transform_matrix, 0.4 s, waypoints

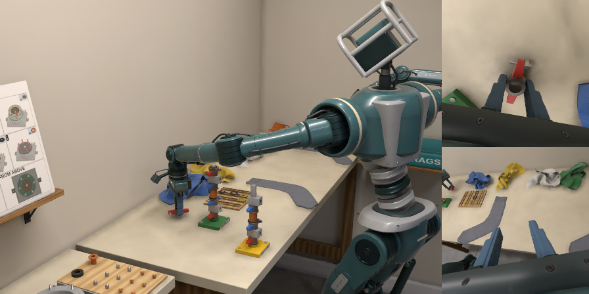R 358 -331 1147, 63 53 -57, 64 -76 -1, 43. L 522 461 849, 1 -1 -100, 91 -42 1, 29. Base. Camera -901 1496 1605, 72 -63 -29, -66 -75 0
right matrix: 0.440 0.644 0.626 0.358 0.364 -0.765 0.532 -0.331 0.821 -0.006 -0.571 1.147; gripper: 0.043
left matrix: 0.418 0.908 0.008 0.522 0.908 -0.418 -0.010 0.461 -0.005 0.011 -1.000 0.849; gripper: 0.029
base: 0.000 0.000 0.000

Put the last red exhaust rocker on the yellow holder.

left matrix: 0.418 0.908 0.008 0.522 0.908 -0.418 -0.010 0.461 -0.006 0.012 -1.000 0.886; gripper: 0.024
